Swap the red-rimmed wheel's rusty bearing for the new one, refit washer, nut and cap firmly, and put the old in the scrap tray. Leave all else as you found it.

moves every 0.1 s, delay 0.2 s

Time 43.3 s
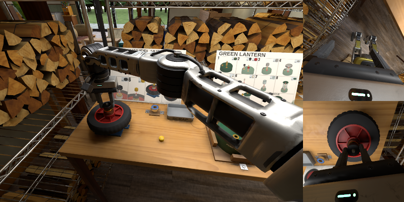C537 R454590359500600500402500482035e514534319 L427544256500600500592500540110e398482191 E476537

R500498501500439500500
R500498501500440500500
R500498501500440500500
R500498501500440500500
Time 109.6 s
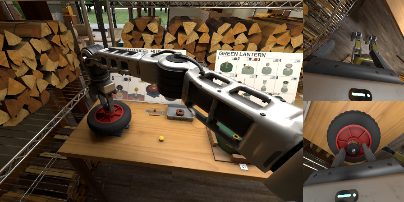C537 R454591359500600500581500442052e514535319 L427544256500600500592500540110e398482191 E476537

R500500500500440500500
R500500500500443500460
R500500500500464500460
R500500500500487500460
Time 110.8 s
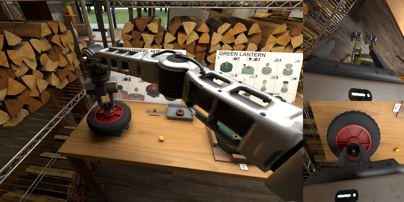C537 R454591359500600500600500506034e515535319 L427544256500600500592500540110e398482191 E476537

R500500500500555500500
R499500500500555500500
R499500501500556500500
R499500501500556500500
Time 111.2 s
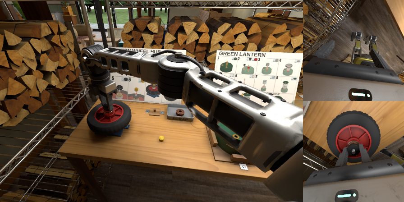C537 R454591359500600500572500431034e514535319 L427544256500600500592500540110e398482191 E476537

R499500501500555500500
R499500501500555500500
R499500501500556501500
R499500501500556501500
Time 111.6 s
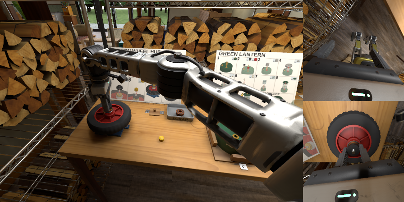C537 R454591359500600500499500400034e514535319 L427544256500600500592500540110e398482191 E476537

R499500501500556500500
R499500501500556501500
R499500502500556501500
R499500502500555500500
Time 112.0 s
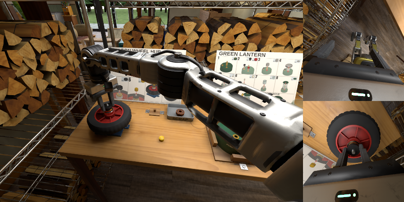C537 R454591359500600500419500441034e514535319 L427544256500600500592500540110e398482191 E476537

R499500502500555500500
R500500502500554500500
R500500502500545500500
R500500502500534500500
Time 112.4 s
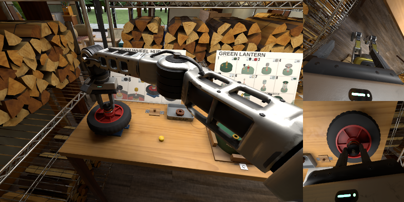C537 R454591359500600500400500508034e514535319 L427544256500600500592500540110e398482191 E476537

R500500502500529500500
R500500502500529500500
R500500502500529500500
R500500502500528500500
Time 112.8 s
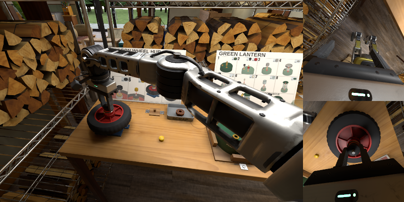C537 R454591359500600500422500563034e514535319 L427544256500600500592500540110e398482191 E476537

R500500500500498500500
hold
hold
hold
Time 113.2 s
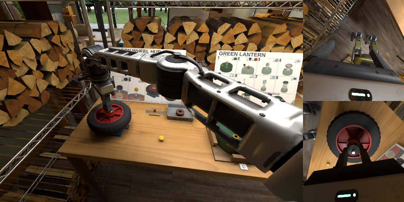C537 R454591359500600500433500574034e514535319 L427544256500600500592500540110e398482191 E476537

hold
R500500500500497500522
hold
hold
hold
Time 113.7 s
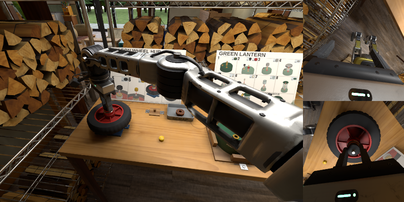C537 R454591359500600500432500573036e514535319 L427544256500600500592500540110e398482191 E476537

R500500500500500500500
hold
hold
R500491500500476500500
R502481499500453500500
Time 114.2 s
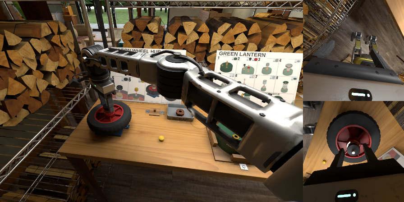C537 R454591359500600500431500572056e514535319 L427544256500600500592500540110e398482191 E476537

R512474496500444500500
R525474492500443500500
R539481487500442500500
R547491484500443500484
